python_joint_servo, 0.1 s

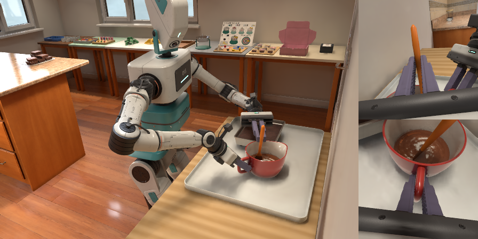R joints 75 76 -99 125 -120 30 18, 466 -203 52, 52 47 -71, 67 -74 0, 14. L joints 49 15 -62 87 -79 23 -51, 517 -192 188, 24 -97 -7, -97 -24 -1, 12. Torso joints 373. Base. Camera 596 -1194 762, -34 83 -44, 94 35 -7
right.servo_j([1.313, 1.322, -1.731, 2.174, -2.098, 0.516, 0.323])
right.gripper.move(0.014)
left.servo_j([0.859, 0.258, -1.078, 1.520, -1.377, 0.397, -0.894])
left.gripper.move(0.012)
torso.move(0.373)
base.move(0.000, 0.000, 0.000)

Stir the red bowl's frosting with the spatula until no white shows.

right.servo_j([1.313, 1.317, -1.729, 2.176, -2.106, 0.520, 0.331])
right.gripper.move(0.000)
left.servo_j([0.886, 0.125, -1.046, 1.345, -1.336, 0.438, -0.986])
left.gripper.move(0.000)
